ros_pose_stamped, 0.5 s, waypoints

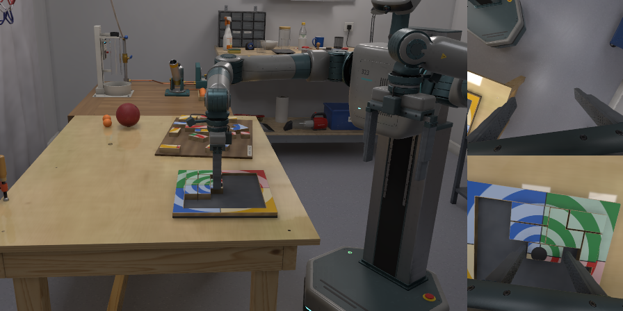R 687 -149 44, 0 0 -100, -54 -84 0, 84. L 603 427 258, 0 0 -100, 0 100 0, 128. Base. Camera 1484 1032 620, -56 -76 -33, -81 58 2
right_pose: {position: {x: 0.6873, y: -0.1489, z: 0.0438}, orientation: {x: 0.960, y: -0.281, z: -0.001, w: 0.002}}
right_gripper: {position: 0.0839}
left_pose: {position: {x: 0.6028, y: 0.4271, z: 0.2582}, orientation: {x: 0.000, y: -1.000, z: 0.000, w: 0.001}}
left_gripper: {position: 0.1280}
base: {forward: 0.0000, left: 0.0000, turn_left: 0.000}

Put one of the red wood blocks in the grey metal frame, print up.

right_pose: {position: {x: 0.6556, y: -0.2132, z: 0.0910}, orientation: {x: 0.947, y: -0.323, z: 0.000, w: 0.002}}
right_gripper: {position: 0.0529}
left_pose: {position: {x: 0.6028, y: 0.4270, z: 0.2582}, orientation: {x: 0.000, y: -1.000, z: 0.000, w: 0.001}}
